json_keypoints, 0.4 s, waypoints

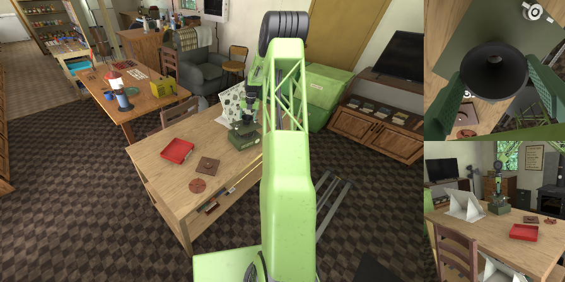R 930 -185 216, 0 0 -100, -31 -95 0, 78. Base. Head -8 43. Camera 22 183 892, 72 -10 -68, -14 -99 0
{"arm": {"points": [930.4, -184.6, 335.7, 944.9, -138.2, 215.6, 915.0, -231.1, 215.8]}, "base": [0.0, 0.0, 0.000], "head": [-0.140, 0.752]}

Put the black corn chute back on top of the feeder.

{"arm": {"points": [930.5, -184.7, 319.9, 944.3, -141.1, 199.9, 916.1, -228.5, 200.0]}, "head": [-0.142, 0.751]}
